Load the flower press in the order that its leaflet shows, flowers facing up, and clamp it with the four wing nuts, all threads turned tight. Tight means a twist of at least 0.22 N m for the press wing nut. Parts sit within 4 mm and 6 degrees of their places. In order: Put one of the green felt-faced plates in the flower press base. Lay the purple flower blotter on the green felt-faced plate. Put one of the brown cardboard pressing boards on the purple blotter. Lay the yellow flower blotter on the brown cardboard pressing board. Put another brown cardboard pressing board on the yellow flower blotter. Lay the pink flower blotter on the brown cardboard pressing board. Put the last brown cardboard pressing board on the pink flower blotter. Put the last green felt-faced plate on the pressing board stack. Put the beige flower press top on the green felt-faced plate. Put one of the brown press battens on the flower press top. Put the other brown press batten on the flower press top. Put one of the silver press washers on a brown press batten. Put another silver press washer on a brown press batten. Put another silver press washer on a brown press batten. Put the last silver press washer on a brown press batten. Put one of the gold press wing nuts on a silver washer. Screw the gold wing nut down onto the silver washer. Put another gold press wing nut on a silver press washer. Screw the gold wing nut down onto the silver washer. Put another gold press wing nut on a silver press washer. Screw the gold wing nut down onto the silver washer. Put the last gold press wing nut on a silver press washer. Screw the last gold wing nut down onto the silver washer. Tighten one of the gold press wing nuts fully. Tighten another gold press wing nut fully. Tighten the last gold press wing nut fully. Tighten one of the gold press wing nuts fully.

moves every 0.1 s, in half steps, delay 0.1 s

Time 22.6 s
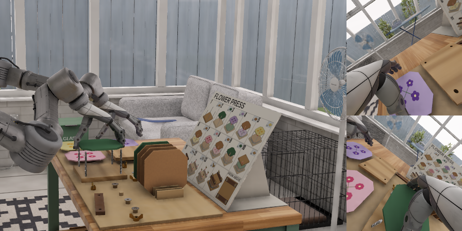C510 R444606672500600500594500533104t507478626i525621629m507619631r489621627e413584583 L453620757505600493406502466104t506531623i525368622m507368622r489367618e336562754

R498548502t497496497e496520458 L498532502
R496554502t497496497e496520458 L498524500
R496554502t497496497 L498514500
R498544500t497495497
R498530502t497495497
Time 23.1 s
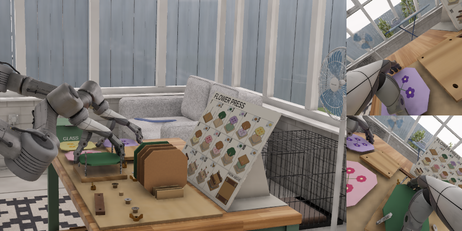C510 R443619672500600501594499533104t507478626i525621629m507619631r489621627e410589580 L453626756505600493406502466104t506531623i525368622m507368622r489367618e336565753

R498518502t497495497
Rt497496497
Rt497496498
Rt497496498m500497501
Rt497496498
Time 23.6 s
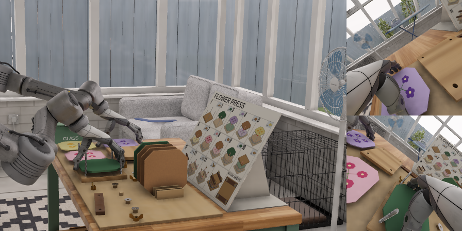C510 R443622672501600501594499533104t507477626i525621629m507620631r489620627e410589580 L453626756505600493406502466104t506531623i525368622m507368622r489367618e336565753

Rt499499500i500498501m500499500r500499500 Lt500496503i500503503m500503503r500503503
Rt500502501i500501500m500501500r500501500 Lt501492504i500507506m500506506r500506505
Rt500502500i500502499r500502499 Lt501489504i500510507m500509507r500509507
Rt500502500m500501499r500502499 Lt501490504i500509506m500511507r500510507
Rt500499500i500501499m500502499 Lt500500501i500502501m500506504r500505503
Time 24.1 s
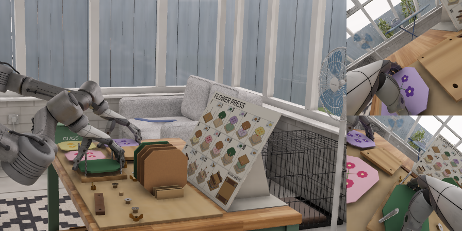C510 R443622672501600501594499533104t507476626i525623629m507620631r489622626e410589580 L453626756505600493406502466104t507525625i525374627m507375628r489374624e336565753

Ri500501499m500502499r500501499 Lt499504497i500504501m500500499r500501500
Rt499492497i500505496m500506496r500505496 Lt499501499i500505501m500500498r500501500
Rt499492493i500509493m500512491r500507494 Lt499496501i500506502m500501499
Rt499490491i500511491m500515487r500510492 Lt499494503i500507504m500504502
Rt500495494m500510492r500508493 L498502502t499493503
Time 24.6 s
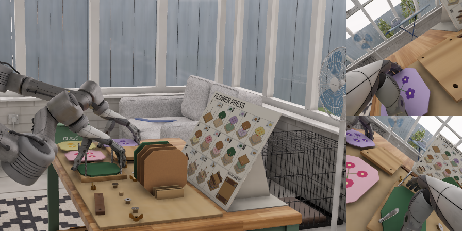C510 R443622672501600501594499533104t506467622i525630623m507630623r489628621e410589580 L453626756505600493406502466104t507524626i525379629m507377629r489378626e336565753

Rt500499498m500504497r500507494 Lt499494503i499506503m500504502
Rr500504497 Lt499493503
Lt499492503i499507502
Lt499492503
Lt499492503r500501500
Lt499492503
Lt499492503
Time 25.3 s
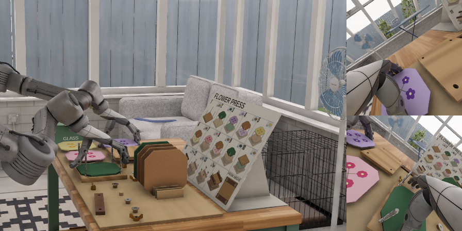C510 R443622672501600501594499533104t506465618i525636618m507636618r489637614e410589580 L453625756505600493406502466104t507524627i525379630m507379630r489378626e336565753

Lt499492503r500499500
Lt499492503
R498490502 L498504502t499492503
R498466502 L498502502t499492503r500501500
R498438502 L498500502t499492503
R498412502e529464483 L498496502t499492503
R500396502e533454486 L498486500498500500500t499492503
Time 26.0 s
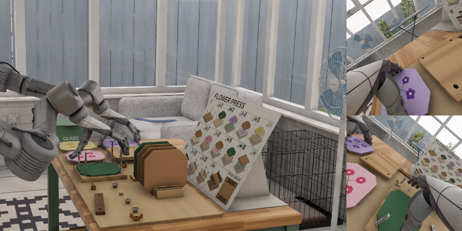C510 R444609672501600501594499533104t506465618i525636618m507636618r489637614e413585582 L453625757505600493406502466104t507524627i525379630m507380630r489378626e336564753

R500392500500500502500e533454488 L498472498t499492503m500501500
R511400489506500504500e530464468 L497460480t499492503
R532414468516500507500 L493454448t499492503
R551438447526500509500 L492454422t499492503e518484497
R563468437533500512500 L491456408t499492503e528490491
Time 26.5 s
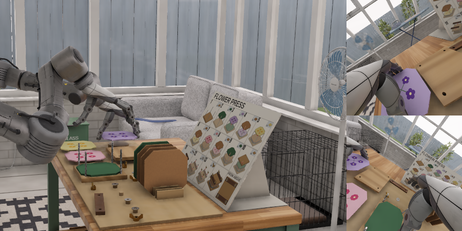C510 R450585666496599513594499533104t506465618i525636618m507636618r489637614e419576577 L452614746505600492406502465104t507523627i525379630m507379630r489378626e335560756

R569488432535500514500 L491458404t499492503e533492486
R569496432537500512500 L491460406t499492503
R567498433537500512500 L491460406t499492503
R569498432537502512500 L491460404t499492503
R569498430537502512500 L491464402t499492503
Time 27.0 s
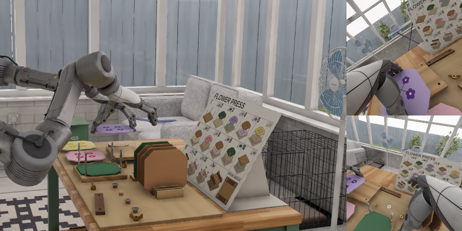C510 R469582648484588545594500534104t506465618i525636618m507636618r489637614e416583554 L450602720505600493406502465104t507523627i525379630m507379630r489378626e338560754

R569498430537502512500 L491472400t499492503
R567498433537500512500 L491482398t499492503e576502452
R567500435537500512500 L491492396t499492503e577506446
R567502437537502512500 L491500396500498500500t499492503e579510440
R563506439537502514500 L491502396t499491503i500506502e581516432
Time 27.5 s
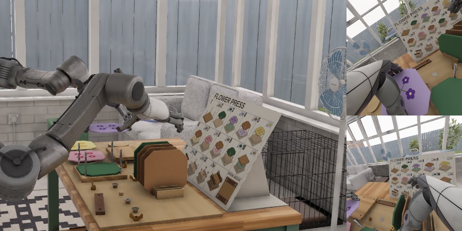C510 R487580630475565571594500534104t506465618i525636618m507636618r489637614e411586541 L448598692506600493407503465104t507523627i525379630m507379630r489378626e349562747

R553516445535502514500 L489506398t499491503e580518426
R542528458535502512500 L489508400t499492503e578520420
R531542470535502512500 L492516414t499492503e572516422
R519556481535502512500 L493524434t499492503i499506503
R508572492537500512500 L492524460t499492503
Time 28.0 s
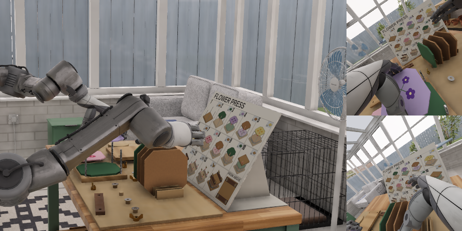C510 R499588620469535588594500533104t506465618i525636618m507636618r489637614e408591541 L446601667505600493407503464104t507523627i525379630m507379630r489378625e360567735

R502580500537500514500 L495512486t499492503
R496578504531500512500 Lt499492503
R494566504525500511500 L498502502t499492503
R492544504516500507500 Lt499492503
R494520502 Lt499492503i499506502
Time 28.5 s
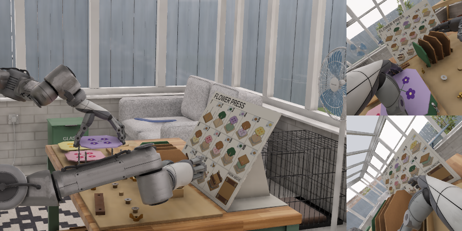C510 R499605620466506594594500534104t506465618i525636618m507636618r489637614e404597550 L446602665505600493407502464104t507523627i525379630m507379630r489378625e360569733

R494504502500502500500 Lt499492503
Lt499492503m500501500
Lt499492503
Lt499492503
L498502504t499492503
Lt499492503r500501501
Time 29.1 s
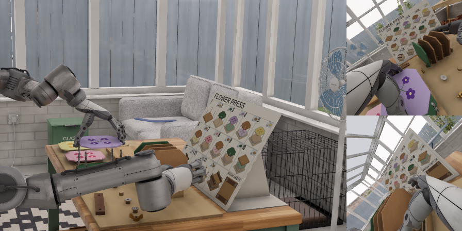C510 R499605620467505594594500533104t506465618i525636618m507636618r489637614e404598550 L446602665505600493407502464104t507523627i525379630m507379630r489378626e360569733

L496502504t499492503
Lt499492503r500502501
Lt499492503
Lt499491503i499505502r500502501
Rt500502501i500499501m500499501r500499501 L498504502t499491503
R493502510i499500500m499500500r500498502 L498512502496500498500t499492503
R487504521t499505503i500498502m500499501 L496520502496500494500t499492503r500503501
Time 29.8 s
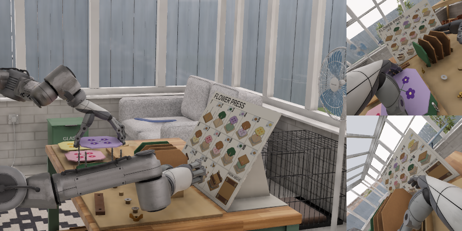C510 R499605621467505594594500533104t506466618i525635619m507636619r489636615e404598551 L446603665506600492407502464104t507522627i525378630m507379630r489378626e359569734

R485506529t500501500i500501500m500501500 L496526504t499492503i500506502
R485506529t500503502i500498501m500499501 L498532504498500498500t499492503
R487506525t500499500i500499501m500498502 L498544502t499492503
R489506521 L498552502t499492503
R491502512t500499499m500499501 L498556500t499491503e518522463
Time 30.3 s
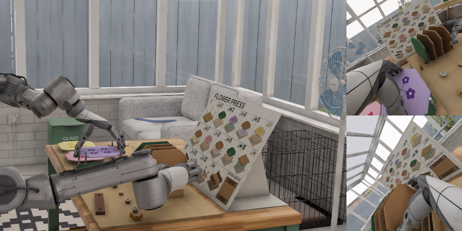C510 R497607627467506594594500533104t506468620i525634620m506634620r489635616e402600554 L446613665507599490407503464104t507523627i525379630m507379630r489379626e356575733

L498554502t499491503e520518465
R494500502 L498540502t499491503e520514467
L496526502t498492503
L496512502t498492503
R496500502 Lt498492503
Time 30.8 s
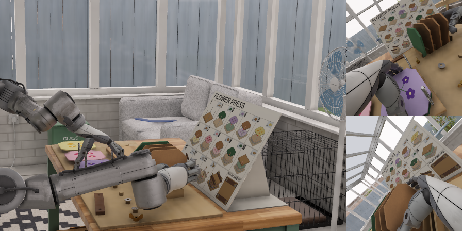C510 R496607628467506594594500533104t506468619i525634620m506634621r489635616e402600554 L446622665507599490407503464104t507523627i525379630m507379630r489379626e355579732

Lt498491504i499505502
R496500502500500500500 Lt499491504
Lt499491504
Lt499490503
Lt499490503
Lt499490503
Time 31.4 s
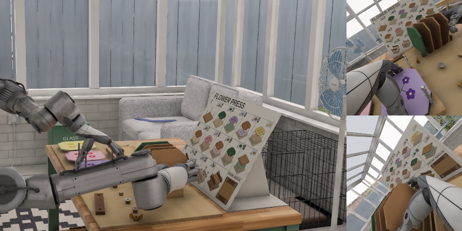C510 R496607628467505594594500534104t506468619i525634620m506634621r489635616e402600554 L445622665507599490407503464104t507523627i525379630m507379630r489379626e355579732

R494500502 Lt498491504
Lt499490504m500502501
Lt499489504
Lt499489503
Lt499490503
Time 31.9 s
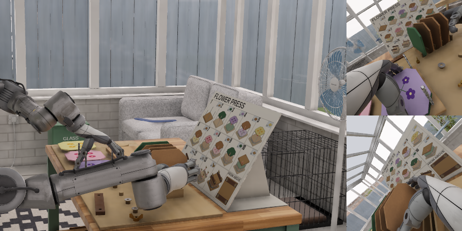C510 R496607628466505594594500534104t506468619i525634620m506634621r489635616e402600554 L445622665507599490407503464104t507523627i525379630m507379631r489379626e355579732

Rt500499500 Lt498490504
Rt500501503i500496503m500497503r500497503 Lt499495502i500503501m500501500r500501501
Rt500501500i500493506m500493506r500493506 Lt500500501i500499500m500499500r500499500
R494498502i500490508m500490508r500490508 Lt500501500
Rt500500499i500489508m500489508r500489508 Li500499499m500499499r500499499
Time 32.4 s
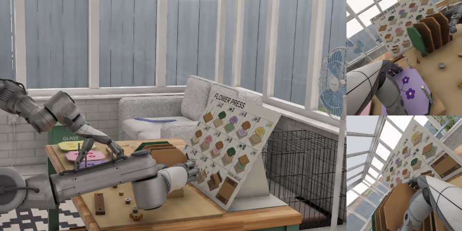C510 R496607628466505594594500534104t506468620i525629625m506629625r489630621e402600554 L445622665507599490407503464104t507524627i525377630m507378630r489378627e355579732

Ri500493504m500494504r500494504 Lt500501499m500499499r500499499
Ri500499500m500494503r500494503 L498502502t500502499i500499499m500498498r500499498
Rt500503502i500494502m500499500r500499500 Lt500505495i500495496m500495496r500495496
Rt500507504i500493503m500499500r500499500 Lt500508491i500489491m500489491r500493494
Rt499508505i500492504 Lt499511491i500488490m500490492r500488491
